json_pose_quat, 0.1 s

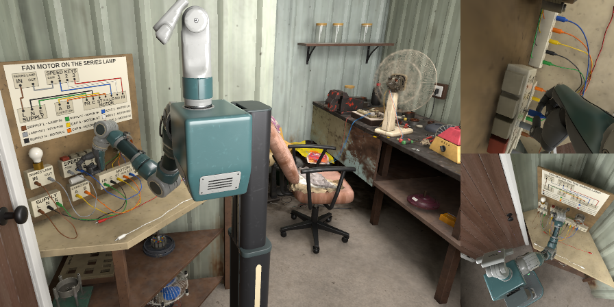R 416 -578 974, 87 8 -49, -45 -27 -85, 1, tips 17 35 106, 19 57 107, 7 44 64, -10 43 57, -22 42 51. Base. Camera 248 788 1520, -31 -88 -35, -94 34 0
{"arm": {"position": [0.416, -0.578, 0.974], "rotation": [0.333, -0.701, 0.502, -0.381], "gripper": 0.001, "thumb": [0.017, 0.035, 0.106], "index": [0.019, 0.057, 0.107], "middle": [0.007, 0.044, 0.064], "ring": [-0.010, 0.043, 0.057], "little": [-0.022, 0.042, 0.051]}, "base": [0.000, 0.000, 0.000]}

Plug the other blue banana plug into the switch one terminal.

{"arm": {"position": [0.419, -0.582, 0.975], "gripper": 0.000, "thumb": [0.019, 0.048, 0.099], "index": [0.021, 0.045, 0.100], "middle": [0.006, 0.044, 0.064], "ring": [-0.010, 0.043, 0.056], "little": [-0.022, 0.041, 0.052]}}
